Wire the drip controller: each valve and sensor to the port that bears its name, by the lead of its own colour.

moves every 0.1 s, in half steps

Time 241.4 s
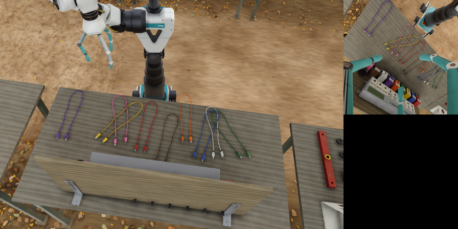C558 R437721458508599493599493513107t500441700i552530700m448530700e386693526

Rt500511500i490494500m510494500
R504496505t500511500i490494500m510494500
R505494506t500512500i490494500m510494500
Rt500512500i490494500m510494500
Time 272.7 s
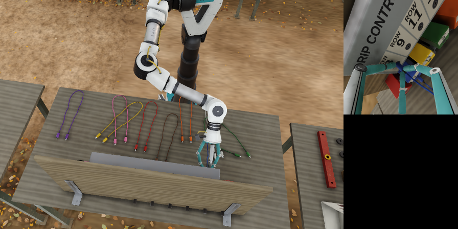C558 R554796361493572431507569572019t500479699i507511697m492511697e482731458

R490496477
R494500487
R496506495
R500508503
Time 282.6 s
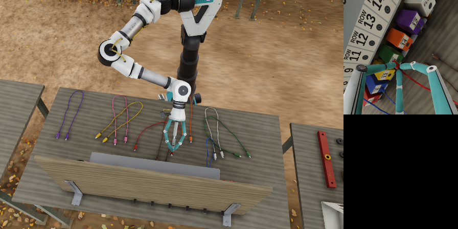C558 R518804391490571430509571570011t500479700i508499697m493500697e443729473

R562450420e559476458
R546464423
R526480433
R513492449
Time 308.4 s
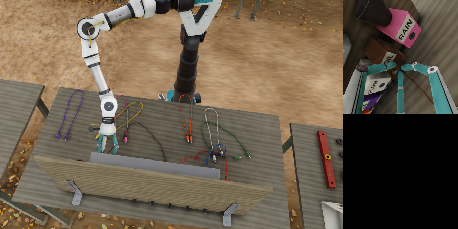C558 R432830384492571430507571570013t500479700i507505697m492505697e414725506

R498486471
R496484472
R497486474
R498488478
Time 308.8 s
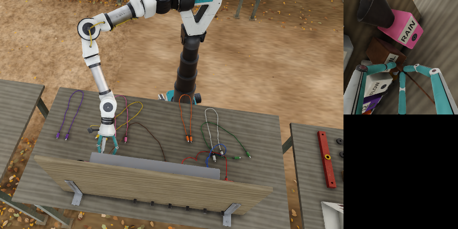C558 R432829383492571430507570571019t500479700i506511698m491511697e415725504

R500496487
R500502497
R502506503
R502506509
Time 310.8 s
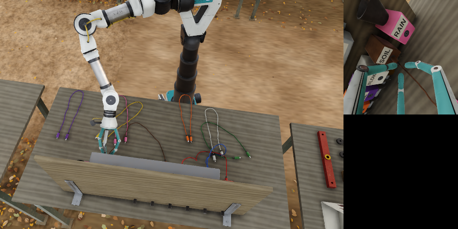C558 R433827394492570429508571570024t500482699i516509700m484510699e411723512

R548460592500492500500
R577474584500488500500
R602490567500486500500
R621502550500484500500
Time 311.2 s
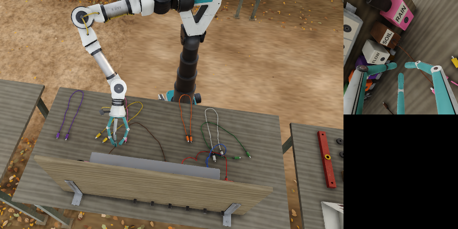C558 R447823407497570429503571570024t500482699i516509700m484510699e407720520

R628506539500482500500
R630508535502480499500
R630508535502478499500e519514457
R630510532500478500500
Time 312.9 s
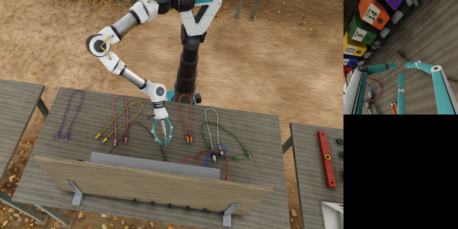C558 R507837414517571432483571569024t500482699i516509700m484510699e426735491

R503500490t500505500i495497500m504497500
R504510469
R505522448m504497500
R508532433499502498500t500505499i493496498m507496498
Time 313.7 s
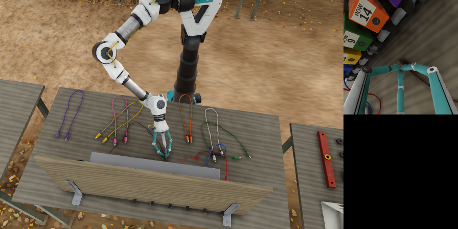C558 R508847399517570431484571569007t500489699i508505698m492505699e434740485

R505540483
R503532495
R503518498
hold
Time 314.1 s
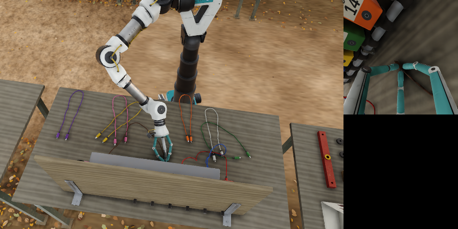C558 R508853397517570431484571568012t500488700i511506699m490506699e437744483

R503502500
Rm499501501
R501500502i500502501
hold
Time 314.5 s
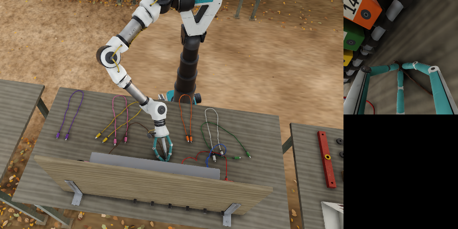C558 R508853397517570431484571568011t500487700i511505699m490505699e437745483

Rt500489500i487494495m515492493
Rt500486499i477489490m521489490
Rt500486499
Rt500497500i480495492m517497494
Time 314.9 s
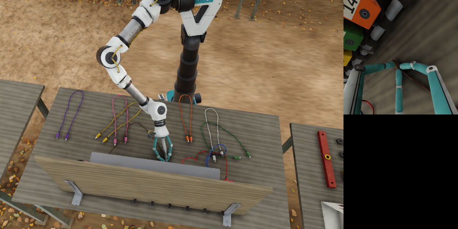C558 R508854397517570431484571569015t500474699i508498697m493498696e437745483

Rt500503501i481499493m518501494
Rt500505501
hold
hold
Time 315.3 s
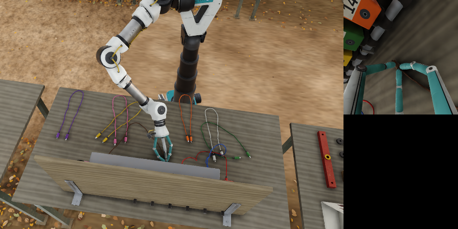C558 R508854397517570431484571568012t500478700i508499697m493499697e437745483

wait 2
R501478502
R501456502
R496426501500502500500
R492406503500504500500e469442506
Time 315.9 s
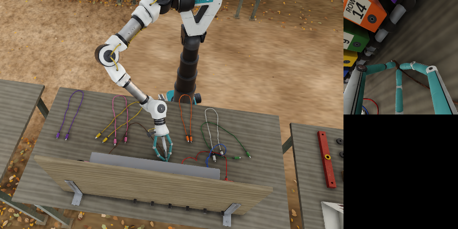C558 R508848396517570431484571568012t500478700i508500697m493499697e435742484

R483386501500508500500
R477374500500512500500
R469368499501518502500
R459366499501522502500
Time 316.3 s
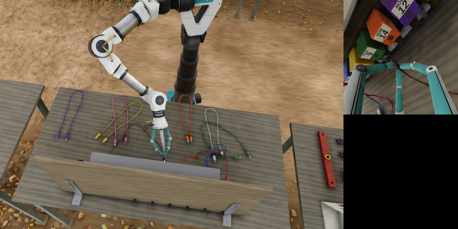C558 R504828396512570430488571569012t500478700i508500697m493499697e429730486

R450370498501524502500
R439376497500526500500
R422386495500526500500
R410400492498526501500
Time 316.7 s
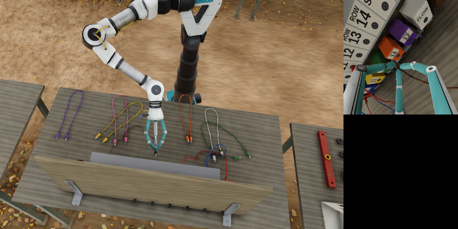C558 R493807395502571429499571571012t500478700i508500697m493499697e422721493

R397420482498522501500
R394444472501520502500
R406466452500516500500e483482524
R432486439500512500500
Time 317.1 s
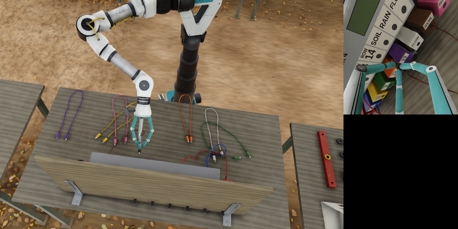C558 R475797391494571430507570571012t500478700i508500697m493499697e416717501

R460498437498506501500
R481502446
R491502469
hold
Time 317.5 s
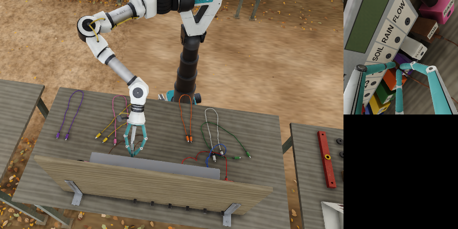C558 R469797381492571430509571570012t500478700i508500697m493499697e418717497

hold
hold
hold
R503498495
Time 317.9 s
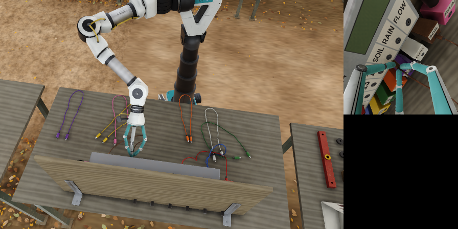C558 R469797381491571430509571570012t500478700i508500697m493499697e418717497

R503500488
R502500480503502500500
R498498478
R499496480
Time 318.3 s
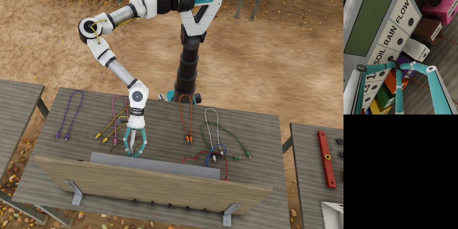C558 R469798377491571431509570571012t500478700i508500697m493499697e420717495

R499494483500500500500
R499492486
R499490483
R499490480
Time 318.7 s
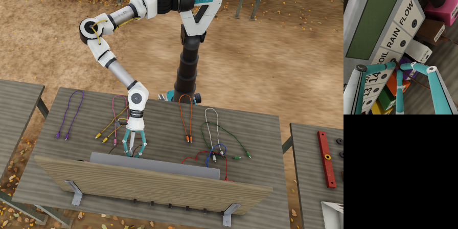C558 R468797374491572431509570571012t500478700i508502698m493501697e421716493

R499490476
R497488474
R497488474
R497488474
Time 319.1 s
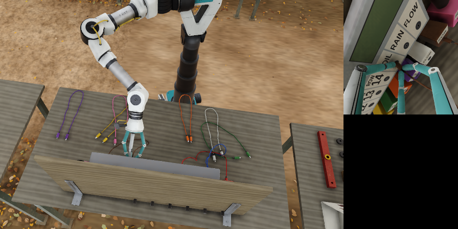C558 R468796372491572431509569571016t500478700i508508698m493507697e422716492

R497488474t500501500
R497490474
R498494478
R498500488
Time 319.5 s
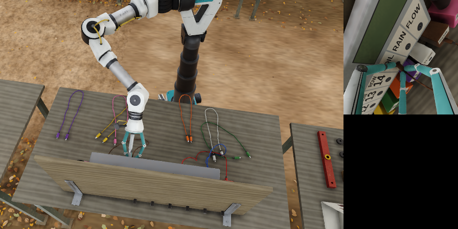C558 R468795371491572431509569572020t500479700i508512698m493511697e423716491

R500504497
R501508504
R503508510
R504508515
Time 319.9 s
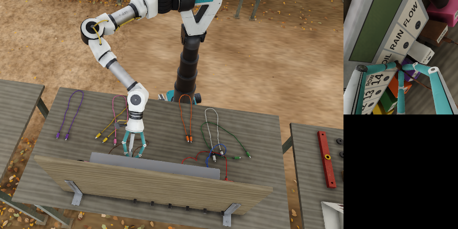C558 R468797373491572431509570571013t500479700i508505698m493504697e422716492

R504508518
R504506515
hold
hold
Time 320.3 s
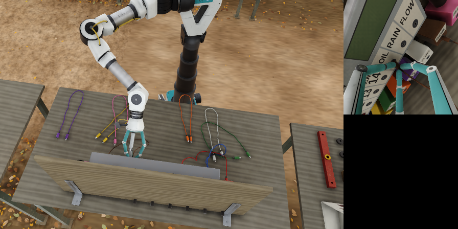C558 R468798374491571430509570571012t500478700i508500697m493499697e421717493

hold
hold
Rt500504499i510511502m489512503
Ri512513503m487514504
Rt500505499i513514503m486515504
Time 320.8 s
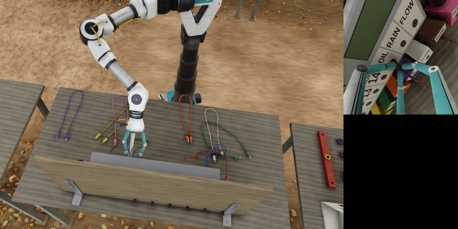C558 R468798374491571430509570571021t500480700i513508699m487508699e421717493

Ri505504501m494504501
R502494509i498498499m501498499
R504488518t500503499m504496499
R506478536
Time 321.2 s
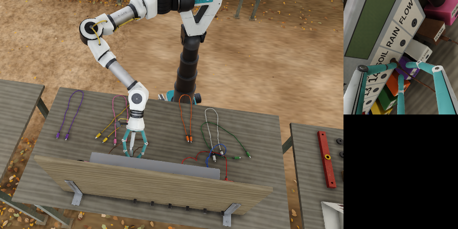C558 R469798375491571431509570571027t500482699i517511699m482511699e421717494

R508468555t500502500i499499500
R514466578t500499500
R519468602500496500500t500498501
R526478617500494500500
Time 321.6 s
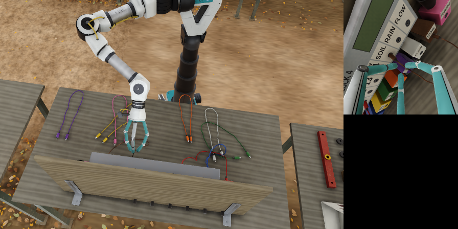C558 R470793386491571430509570571024t500483699i516510699m484510699e416716501

R529490627500490500500
R538506628500490500500
R548520625500488500500
R561530615500486500500
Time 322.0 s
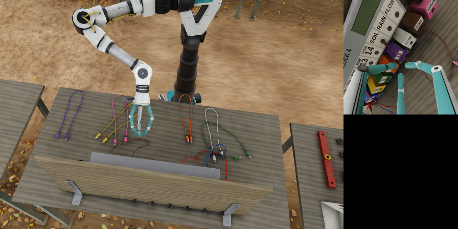C558 R476793407495571430504570571025t500482700i516510699m484510699e410718511

R570538608500486500500
R578544599500484500500
R586548593500484500500
R591552586500484500500
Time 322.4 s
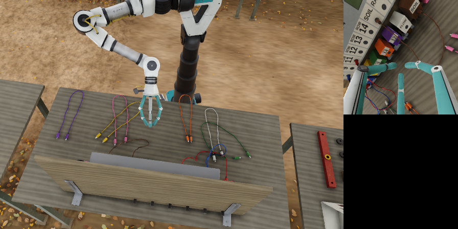C558 R489801424501571429498571571025t500482700i516510699m484510699e411721511

R595554581500484500500
R596556577500484500500
R597556574502484499500
R597556574502484499500
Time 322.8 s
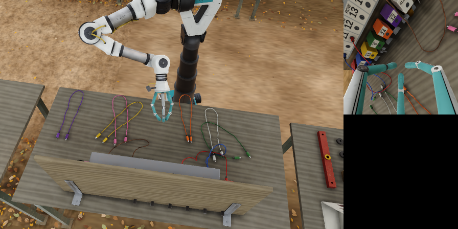C558 R506810437508571430492571570025t500482700i516510699m484510699e417728501

R596558572500484500500
R599560570500484500500
R598564565500486500500e565588459
R594568558500488500500
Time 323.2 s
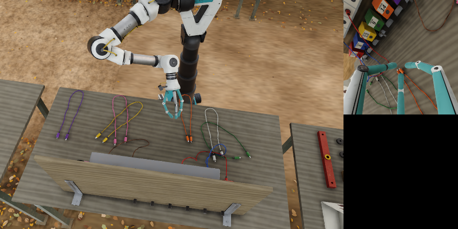C558 R522821449514571431485571569025t500482700i516510699m484510699e428740490

R588574547499490498500
R576572529499492498500
R557568508
R536552497500496500500
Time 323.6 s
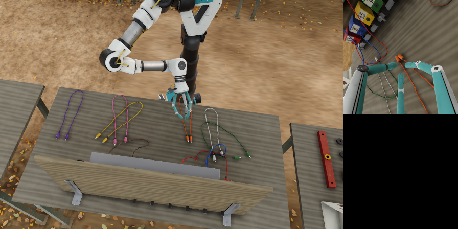C558 R536833454518570431482571568025t500482700i516510699m484510699e441754486

hold
R507510499
hold
R501498502
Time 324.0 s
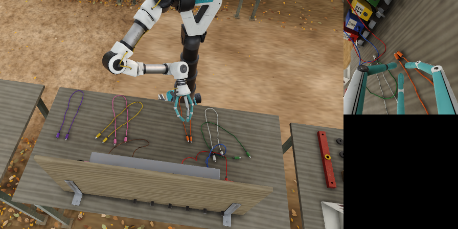C558 R538837453518570431482571568025t500482700i516510699m484510699e443756485

hold
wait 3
R500500503
hold
hold
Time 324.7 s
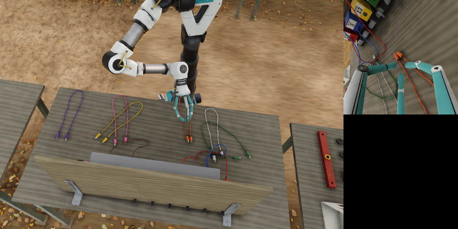C558 R538837453518571431482571568025t500482700i516510699m484510699e442756485

hold
hold
R505506481500502500500t500506500i496497500m504497500
R508516458500504500500
R509526437500506500500m504497500
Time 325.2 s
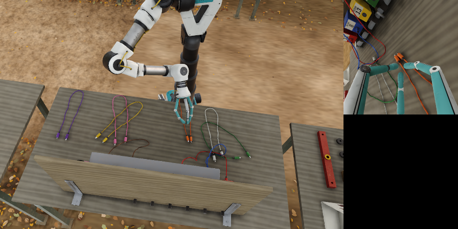C558 R538839449518571431483571568016t500487700i513507699m487507699e443756484

R511534430501508502500t500504498i495497498m505497498
R509542437t500500499i499499500m501499500
R510548449500506500500t500499500e523508487
R505550465
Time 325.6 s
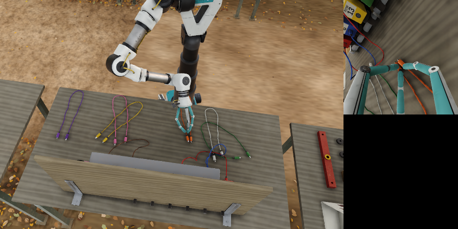C558 R539847438515571431485570569013t500488699i511506699m489506699e447757482

R504546479
R503536490
R502526496
R502514499
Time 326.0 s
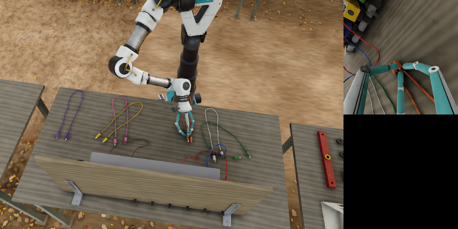C558 R539853436514571431486571569013t500487699i511506699m489506699e450760482

R503506500
hold
Ri499502501m500502501
hold
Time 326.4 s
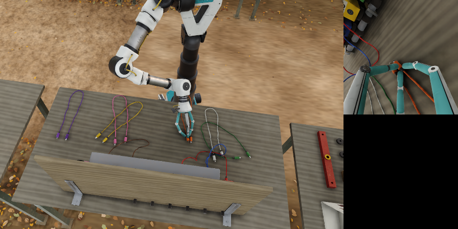C558 R540853436514571431486571569012t500487699i511505699m490505699e450760482

hold
Ri500503501m499503501
Rt500493500i495499500m505498500
Rt500487500i478490490m522489490
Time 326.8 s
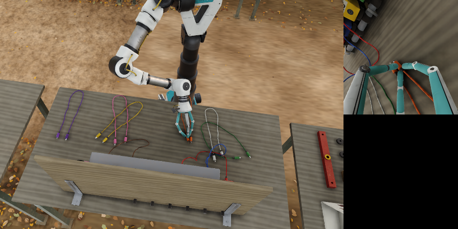C558 R540854436514571431486571569012t500483699i509504699m491504699e450760482

Rt500490500m521490490
Rt500498500i481494491m519493491
Rt500504500i482500493m518499493
Ri482501494m518501494
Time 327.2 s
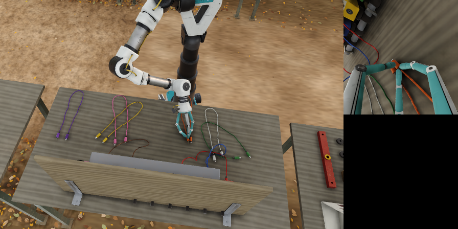C558 R540854436514571431486571569012t500479699i508499697m493499697e450760482

hold
hold
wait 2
R500480503
R497460500
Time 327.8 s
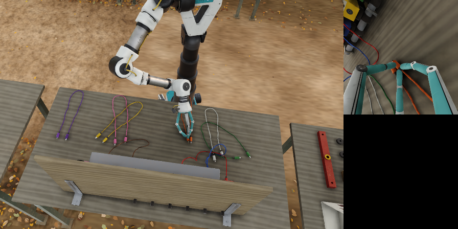C558 R540853436514571431485571569011t500480699i508500698m493500697e450760482

R489436493
R478422485500502500500
R457416468500508500500
R437418453500512500500e443434509
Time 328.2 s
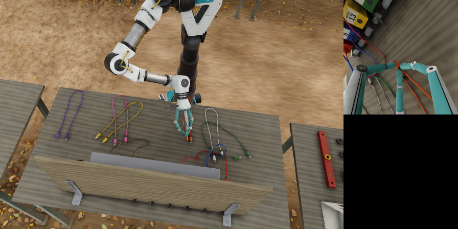C558 R536842433513571431487571570011t500480699i508500698m493500697e444753482

R422432440500516500500
R410446431500520500500
R406462424498522501500
R407472418498524501500
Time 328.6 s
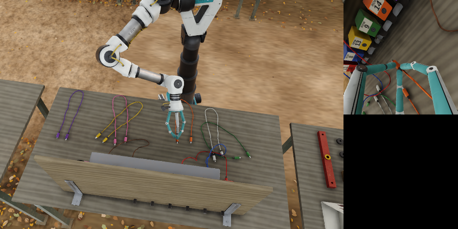C558 R521832422506571430494570571011t500480699i508500698m493500697e435744485

R412480409498524501500
R422486401498524501500
R434492394498522501500e501478489
R447494391500520500500
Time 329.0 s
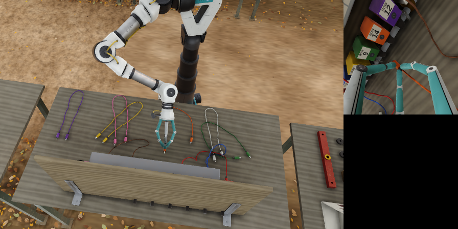C558 R506830405496571429503571571011t500480699i508500698m493500697e433739485

R461498399500514500500
R472500410500510500500
R483502430
R492502448
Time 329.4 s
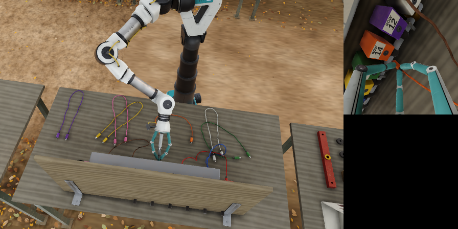C558 R499831389491571430508571570011t500480699i508500698m493500697e436738481

R496500470
R500498487
hold
hold
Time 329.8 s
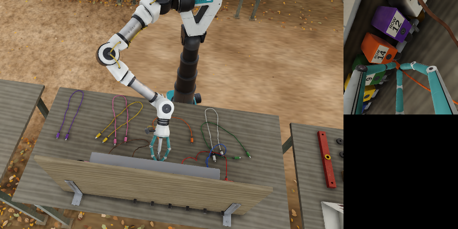C558 R499831385491571430509571570011t500480699i508500698m493500697e438738480

hold
hold
R501498494
R500498484
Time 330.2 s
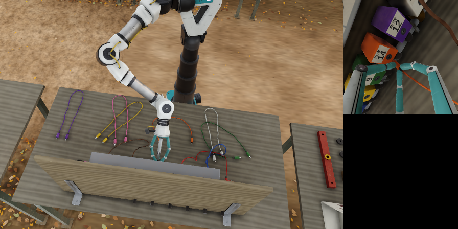C558 R499831384491571430508571570011t500480699i508500698m493500697e438738480

R500498477502500499500
R500498477
R498496481
R498494484
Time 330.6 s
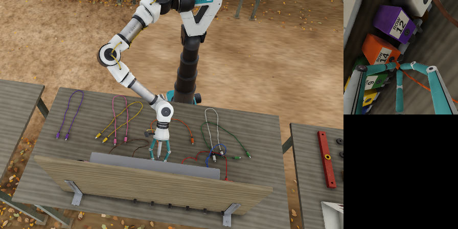C558 R498831380492571430509570571011t500480699i508500698m493500697e439738479

R498492484
R498490481
R495488478
R495486474
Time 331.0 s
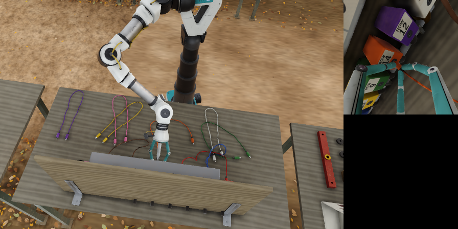C558 R498830378492572431509570571013t500480699i508505698m493505698e440738478

R493484472
R495484471
R495484468
R494486467
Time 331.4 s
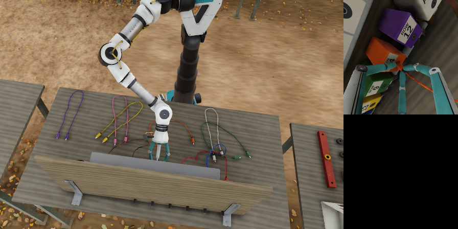C558 R497829375492572431509569572018t500480699i508510698m493510698e440737478

hold
hold
R496496488
R499502496
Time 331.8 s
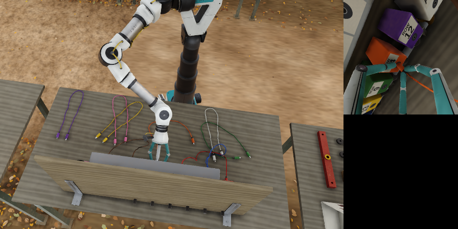C558 R497829375492572432509569572020t500480699i507512698m492512698e441737477

R501506504
R503508510
R504508515
R505508516
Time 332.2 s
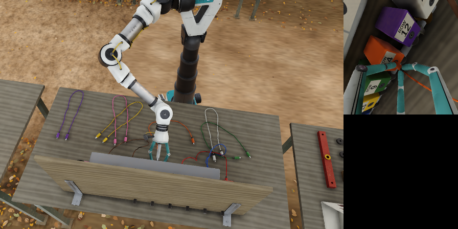C558 R498831377492572431509570571012t500480699i508504698m493504698e440738478

R504504515
R504502512m518497493
Ri482499494m518499494
Ri482500494m518500494
hold
